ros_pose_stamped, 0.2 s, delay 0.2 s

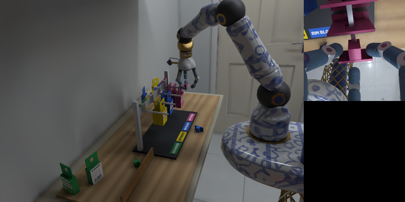R 437 -204 209, -3 -3 -100, -60 -80 4, 37, tips 0 -26 147, 23 13 147, -23 13 147. Base. Camera 147 926 673, 36 -83 -42, -93 -37 -7
pose: {position: {x: 0.4374, y: -0.2044, z: 0.2091}, orientation: {x: 0.949, y: -0.314, z: -0.007, w: 0.019}}
gripper: {position: 0.0371}
thumb: {thumb_x: 0.0000, thumb_y: -0.0265, thumb_z: 0.1467}
index: {index_x: 0.0232, index_y: 0.0134, index_z: 0.1465}
middle: {middle_x: -0.0229, middle_y: 0.0130, middle_z: 0.1467}
base: {forward: 0.0000, left: 0.0000, turn_left: 0.000}

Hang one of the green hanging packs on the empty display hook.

pose: {position: {x: 0.4241, y: -0.2043, z: 0.2427}, orientation: {x: 0.949, y: -0.314, z: -0.007, w: 0.019}}
thumb: {thumb_x: 0.0000, thumb_y: -0.0265, thumb_z: 0.1461}
index: {index_x: 0.0230, index_y: 0.0132, index_z: 0.1470}
middle: {middle_x: -0.0223, middle_y: 0.0133, middle_z: 0.1459}
base: {forward: 0.0001, left: 0.0001, turn_left: 0.000}
